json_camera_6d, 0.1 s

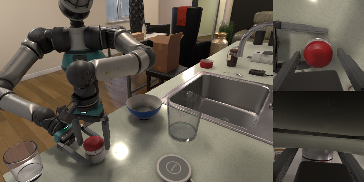R -129 195 555, 85 46 -25, 45 -41 79, 80. L -133 162 539, 3 89 45, 97 8 -22, 80. Camera 437, -4 -89 -45
{"right": {"position": [-0.129, 0.195, 0.555], "rotation": [-0.259, 0.787, 0.560, 0.450, -0.415, 0.791], "gripper": 0.080}, "left": {"position": [-0.133, 0.162, 0.539], "rotation": [0.229, -0.442, 0.868, 0.973, 0.075, -0.219], "gripper": 0.080}}

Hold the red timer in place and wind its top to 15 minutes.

{"right": {"position": [-0.129, 0.195, 0.555], "rotation": [-0.260, 0.787, 0.559, 0.449, -0.414, 0.792], "gripper": 0.080}, "left": {"position": [-0.133, 0.152, 0.534], "rotation": [0.229, -0.443, 0.867, 0.973, 0.075, -0.219], "gripper": 0.080}}
